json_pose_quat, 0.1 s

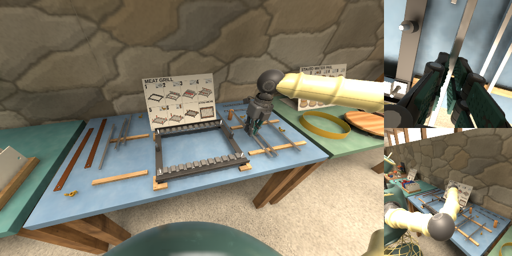R 585 -290 117, 1 0 -100, 21 -98 0, 10. Base. Head -1 41. Camera 134 -3 522, 76 -1 -65, -2 -100 0
{"arm": {"position": [0.585, -0.290, 0.117], "rotation": [0.002, -0.994, -0.105, -0.003], "gripper": 0.010}, "base": [0.000, 0.000, 0.000], "head": [-0.018, 0.708]}

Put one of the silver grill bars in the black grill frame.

{"arm": {"position": [0.573, -0.244, 0.132], "rotation": [0.001, -0.994, -0.105, -0.003], "gripper": 0.000}}
